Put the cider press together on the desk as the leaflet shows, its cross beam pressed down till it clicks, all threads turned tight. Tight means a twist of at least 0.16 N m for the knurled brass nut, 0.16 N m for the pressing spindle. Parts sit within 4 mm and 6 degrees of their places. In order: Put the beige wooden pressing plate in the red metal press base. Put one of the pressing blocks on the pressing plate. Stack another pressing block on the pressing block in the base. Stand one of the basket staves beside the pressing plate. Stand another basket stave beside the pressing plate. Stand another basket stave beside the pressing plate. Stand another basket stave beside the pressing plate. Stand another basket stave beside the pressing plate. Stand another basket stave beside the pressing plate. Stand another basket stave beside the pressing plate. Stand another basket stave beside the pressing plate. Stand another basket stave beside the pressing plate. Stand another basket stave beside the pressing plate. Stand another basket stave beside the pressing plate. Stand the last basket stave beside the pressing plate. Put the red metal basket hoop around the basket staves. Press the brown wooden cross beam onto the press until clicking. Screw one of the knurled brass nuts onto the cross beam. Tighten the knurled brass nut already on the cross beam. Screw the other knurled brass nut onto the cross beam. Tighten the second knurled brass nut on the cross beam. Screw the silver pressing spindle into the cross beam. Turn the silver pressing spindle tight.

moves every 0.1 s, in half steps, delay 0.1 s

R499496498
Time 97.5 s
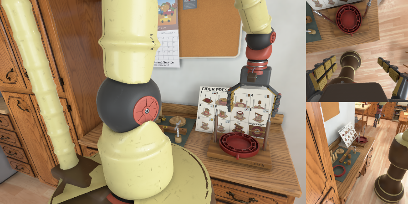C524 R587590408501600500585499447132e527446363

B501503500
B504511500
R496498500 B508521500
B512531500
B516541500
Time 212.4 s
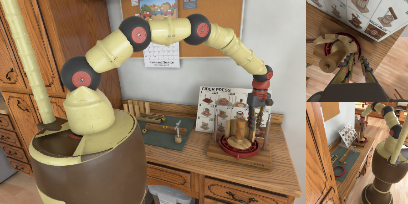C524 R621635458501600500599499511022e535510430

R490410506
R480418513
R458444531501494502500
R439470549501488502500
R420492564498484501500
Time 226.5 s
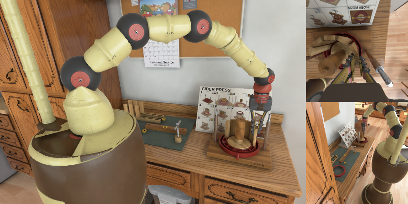C524 R619638450501600500592499460011e535508426

R497496499
hold
hold
hold
hold
hold
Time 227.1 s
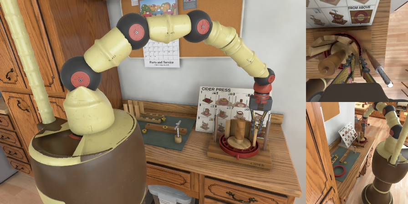C524 R619638450501600500591500460011e535508426

R497496499500500500511
hold
hold
hold
hold
hold
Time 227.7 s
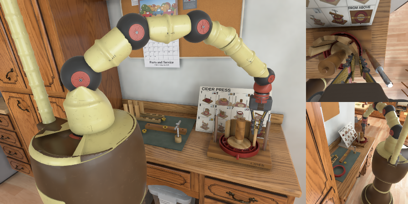C524 R619638450500600500592500460013e535508426

hold
hold
R496488500
R496470500
R496444500501500502500
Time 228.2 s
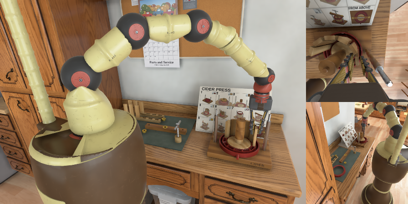C524 R619637450500600500591500460022e535508426

R494418502
R484404508500504500506
R468398521500512500500
R450406532498520501500
R435422547498524501500
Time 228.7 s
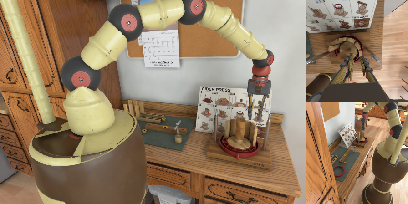C524 R615615453501600501589500454022e529493425

R421444555499524503500
R411464562499524503500
R408480564499524503500
R406492565499524503500
R406500565501524502500
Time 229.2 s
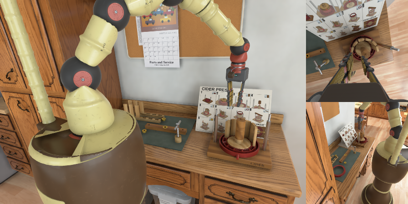C524 R594605469500600500577500436028e516476432

R405506566501524502500
R406510565501524502500
R406512565498524501500
R406514565498524501500
R409514566501524502500
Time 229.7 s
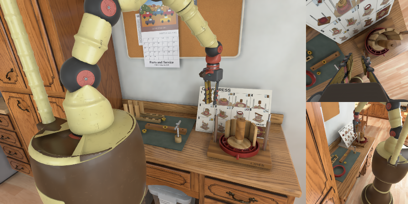C524 R569608487500600499561499421028e504470441

R407514562501524502500
R408512564501524502500
R408512564501524502500
R408516564501524502500
R408516564500524500500
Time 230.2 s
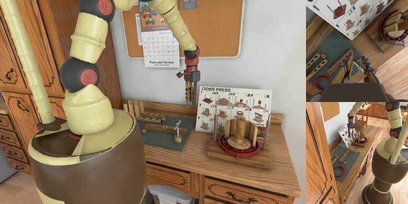C524 R546613504500600500542500409028e493469451

R409514566500524500500
R408514564503524501500
R409514561501524502500
R410514563501524502500
R411514565501524502500
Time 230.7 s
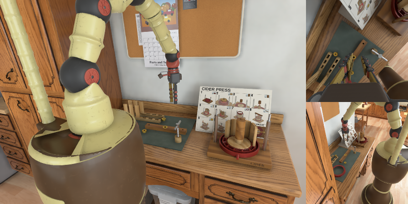C524 R521617522500600499521499402028e482471462

R410516563501524502500
R412514563503524501500
R411514562503524501500
R411514562501524502500
R412514563501524502500
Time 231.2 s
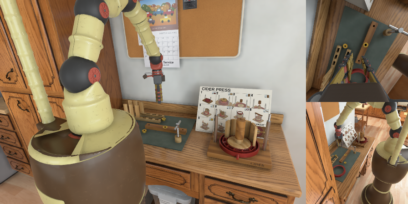C524 R497622539500600500498500400028e470475473

R412516563501524502500
R412516563503524501500
R413518561503524501500
R415518560501522502500
R416518559501522502500
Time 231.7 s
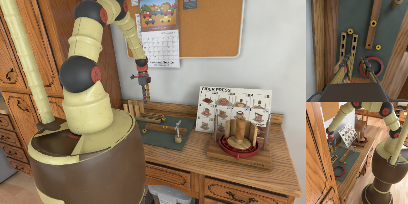C524 R474628557500600500476500403028e457483483

R425518553501520502500
R437520543503518501500
R456516531503514501500
R473512517501508502500
R489508505501504502500
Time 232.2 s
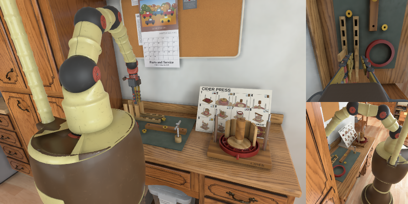C524 R457633569500600500461500408028e447492491

R498502501
R501498497
hold
hold
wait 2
R504496495
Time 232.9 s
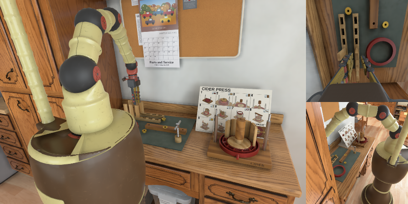C524 R456634570500600500460500408028e447494492

R506496494
hold
hold
hold
R499512498
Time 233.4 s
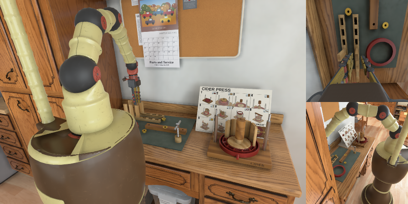C524 R457634570500600500460500408028e447493492

R502528499
R501542497499500498500
R502540499
R501532497
R501518497
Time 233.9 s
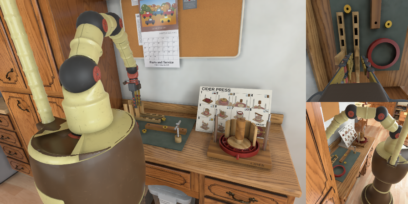C524 R457643570500600499460499408028e447500495

hold
hold
R501496497501500502479
hold
hold
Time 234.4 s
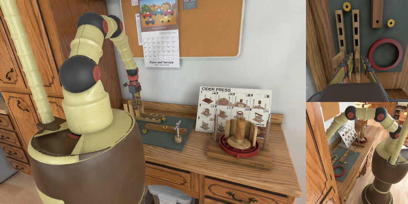C524 R456645570500600500460500408028e447502496

hold
hold
hold
hold
hold
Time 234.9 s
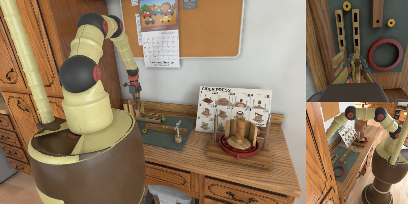C524 R457646570500600500460500408011e447502496

R501492497502500499496
R501476497
R501456494
R506434491500498500500
R514420481498496501500
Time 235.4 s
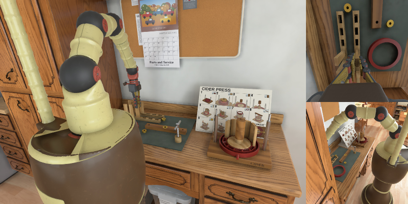C524 R457642570500600501460501408011e447498494

R531414466498488501500
R547420451500480500500
R560430438500474500500
R567438431497474499500
R571448426497474499500
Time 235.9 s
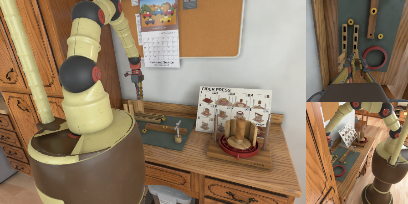C524 R466622561500600502473502404011e451480484

R573454425497474499500
R575460424497474499500
R573462422497474499500
R575466421500472500500
R578466421500472500500
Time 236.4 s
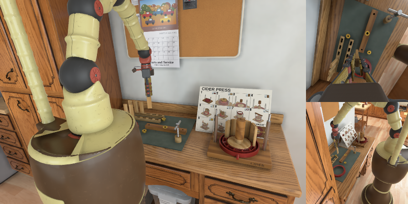C524 R485611542500600500496500400011e460467470

R577468420499474498500
R575470421497474499500
R575470421497474499500
R577470420499474498500
R577470420499474498500
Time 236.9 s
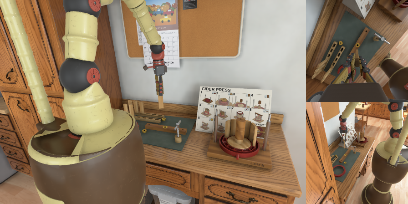C524 R505603521500600501521501402011e469459456

R577470420499474498500
R578470421497474499500
R579470423497474499500
R580470425500474500500
R580470425500474500500
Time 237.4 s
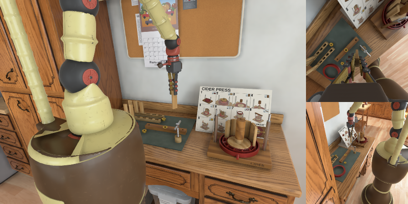C524 R525596501500600500543500410011e476453443

R581470426499474498500
R581468429499474498500
R583468433499474498500
R587470435499472498500
R590472440499472498500
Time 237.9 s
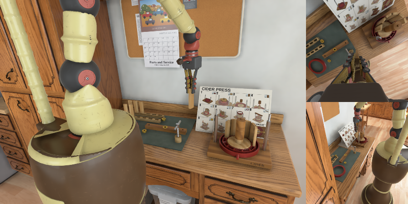C524 R544589484500600501562501421011e483451433

R594472447499474498500
R596474457499476498500
R593484464499476498500
R584512472499476498500
R571542481501476497500
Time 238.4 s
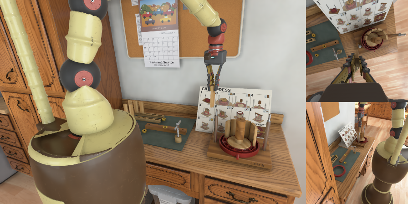C524 R572583469499600500580501440011e495455428

R553572487501476497500
R536592489501476497500
R519604493501482497500
R509606496500490496500
R503604498
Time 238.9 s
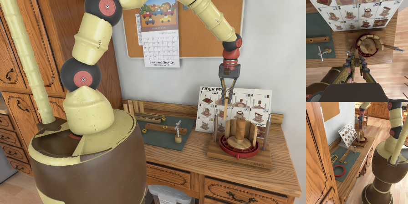C524 R586602465499600500591501458011e510469430

R499600498
R497584499
R496566500502500499500
R496542500
R494524499
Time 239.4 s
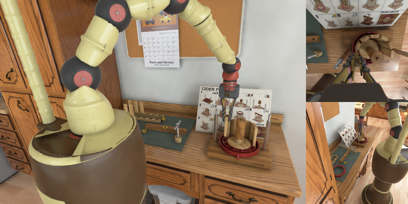C524 R587627465500600500592500460011e518484434

R494510499
R497504499
hold
hold
R497496499
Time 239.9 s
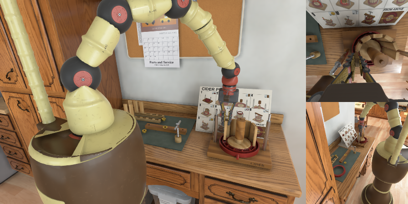C524 R587631465500600500591500460011e519487434

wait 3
R496496500
R494494502
R494494502
hold
hold
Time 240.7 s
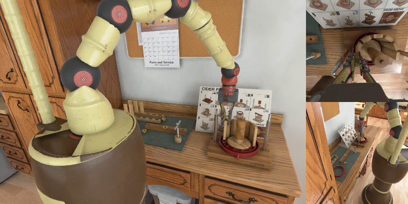C524 R586631465500600500591500460011e519486435

hold
R497498499
R498500501
R499502503
R499506503
R498508501
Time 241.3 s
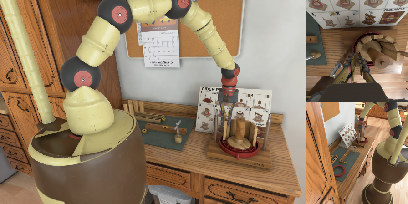C524 R586632466500600500591500460011e519487435

R497508499
R496506498
R496506498
R497508499
R496510498
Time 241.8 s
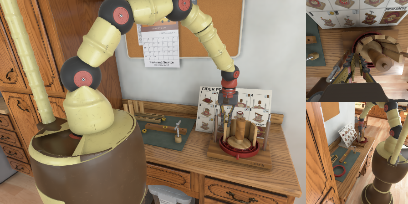C524 R587635466500600501591500460011e520489435

R496508498
R496508498
R496508498
R496508498
hold
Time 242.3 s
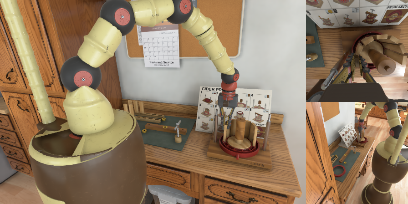C524 R587638466500600501591500460011e521491436

R497496499500500500500
hold
hold
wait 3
R496496498499500498511
hold
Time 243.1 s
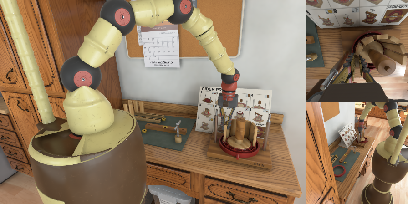C524 R587638466500600501591500460011e521492436

hold
hold
hold
hold
R497494499
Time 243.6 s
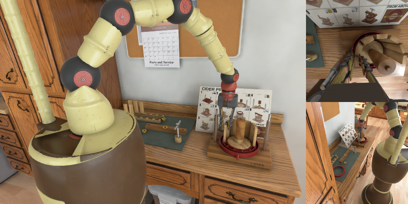C524 R587638466501600500591500460022e521491436

R496480500498500501500
R496460500
R498434501
R497412499
R498398501
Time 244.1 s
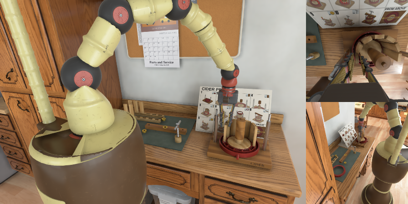C524 R586631466500600499591500460022e519487435

R495400503498500501506
R485416514498496501500
R470438527500490500500
R449468547500484500500
R433490562498478501500
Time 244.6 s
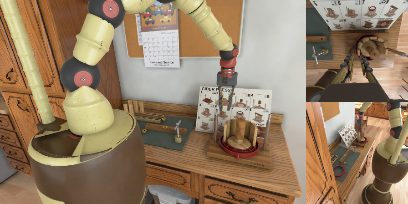C524 R584609469501600499593499463022e510472433

R422506571498472501500
R422510574500470500500
R419514574501472502500
R421512572501472502500
R421512572501472502500
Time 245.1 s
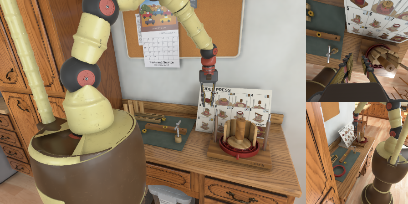C524 R565611487501600498599499485028e501470443

R419514574501470502500
R420514575501470502500
R420514575501472502500
R422514574503472501500
R421514572503472501500
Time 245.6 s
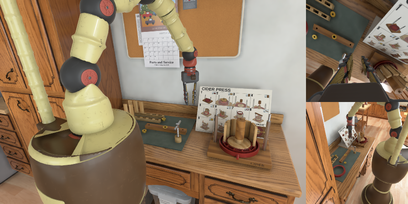C524 R544615508500600498599500512028e492471455

R421512572501472502500
R422512574501470502500
R422514574501470502500
R422514571501472502500
R422514571503472501500
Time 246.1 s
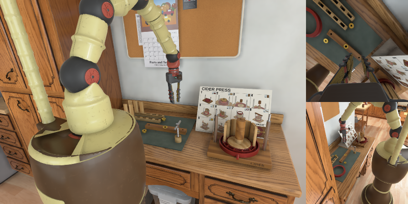C524 R523619528500600498592500538028e482475467

R423514573503472501500
R423514573501472502500
R423512573501472502500
R423514573503470501500
R424514570503470501500
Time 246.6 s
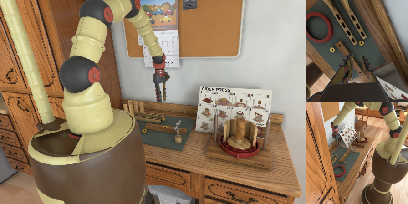C524 R502624548501600498580501561028e471482479

R424514570501472502500
R425512572501472502500
R423514573501472502500
R423514573503472501500
R426514569503472501500
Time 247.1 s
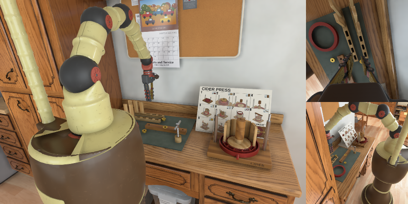C524 R482629568501600498561501579028e460493490

R431514563501474502500
R442516554501478502500
R456520543504482502500
R475518523504488502500
R488514508
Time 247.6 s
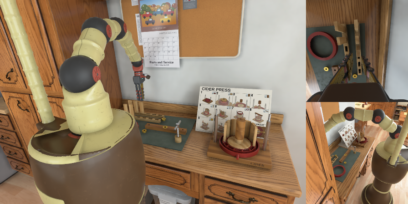C524 R465634585501600498542502591028e451506499

R497506499
hold
hold
R501496497
hold
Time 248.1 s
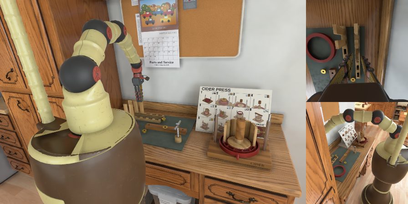C524 R463636586500600499540501592028e450508500

R502496496
R504496495
R504496495
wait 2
R500508496502500499500
R501522494
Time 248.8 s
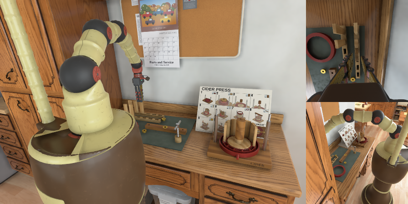C524 R464637586500600499540501592028e450508500

R500534493
R501532497
R501524497
R500514496
hold
